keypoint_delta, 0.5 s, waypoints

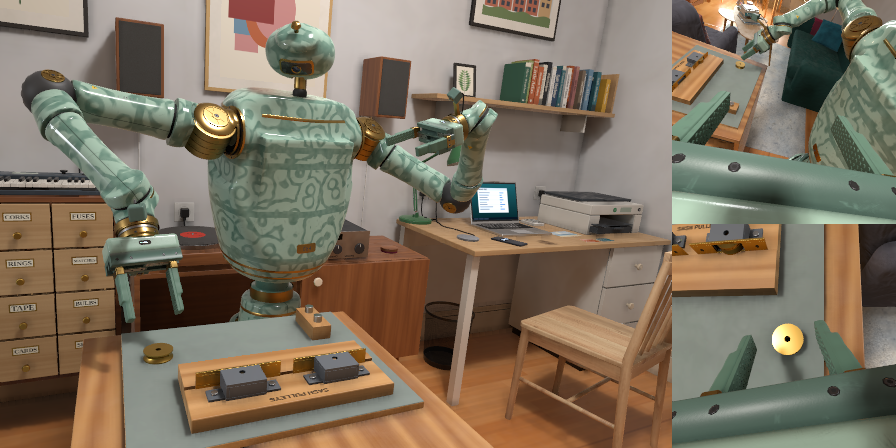R -263 314 710, 39 77 -51, -79 -1 -61, 64. L 160 44 1090, -86 33 -40, -45 -10 89, 110. Camera 403, 2 21 98, 100 -8 0

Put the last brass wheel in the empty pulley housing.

R510560492500499496499499498 L500500500
